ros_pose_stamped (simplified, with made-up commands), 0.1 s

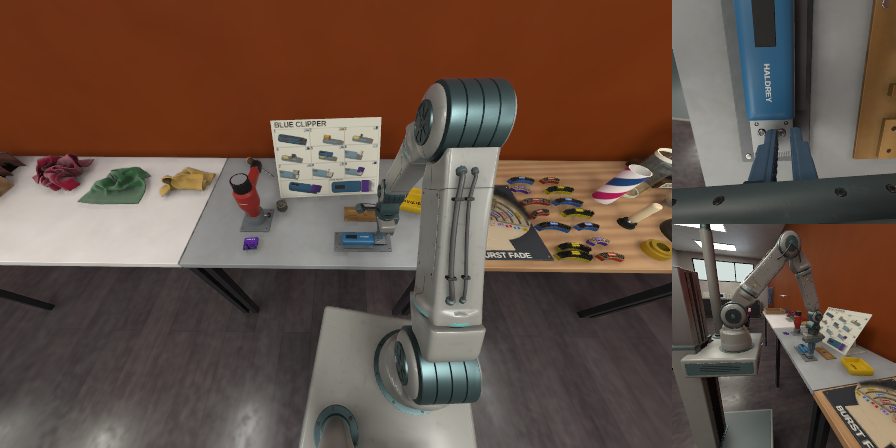R 474 76 40, 1 0 -100, 98 21 0, 12. Base. Camera -4 162 729, 58 9 -81, 16 -99 0
pose: {position: {x: 0.4743, y: 0.0758, z: 0.0402}, orientation: {x: 0.630, y: 0.777, z: 0.002, w: 0.002}}
gripper: {position: 0.0119}
base: {forward: 0.0000, left: 0.0000, turn_left: 0.000}

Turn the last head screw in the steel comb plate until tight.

pose: {position: {x: 0.4773, y: 0.0764, z: 0.0401}, orientation: {x: 0.451, y: 0.893, z: 0.002, w: 0.002}}
